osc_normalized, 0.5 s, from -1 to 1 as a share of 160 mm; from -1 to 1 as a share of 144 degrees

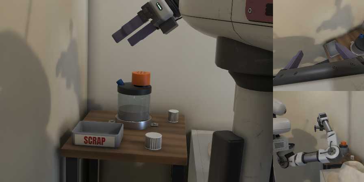R 636 139 1127, 36 70 -62, 81 -56 -16, 110. Base. Camera -267 428 1221, 92 -32 -22, -32 -95 4

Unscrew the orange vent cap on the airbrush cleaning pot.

[0.251, -0.135, -0.040, 0.013, 0.173, -0.154, -0.84, 0.003, 0.000, 0.000]
